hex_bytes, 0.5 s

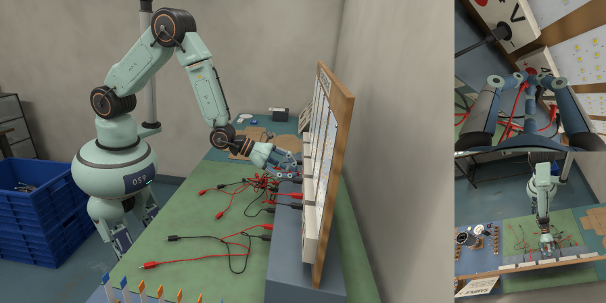R 208 384 722, 89 39 -23, -3 -46 -89, 3, tips 0 -12 146, 2 2 141, -11 7 146. Base. Camera 556, 0 40 92, 100 1 0

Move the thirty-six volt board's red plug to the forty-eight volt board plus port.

8358208A4800800800E318007F380C7C87D47B581586A82E800800800
